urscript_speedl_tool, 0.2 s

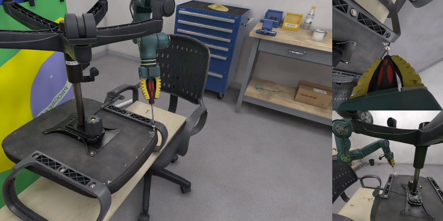R -26 522 887, 13 94 -32, 93 0 38, 17. Base. Camera 1425, 4 55 84, 100 -7 0

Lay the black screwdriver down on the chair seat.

speedl(in_tool([-0.001, -0.048, 0.058, 0.09, -0.69, 0.21]), a=5)
rq_move(246)
set_base([0.000, 0.000, 0.00])
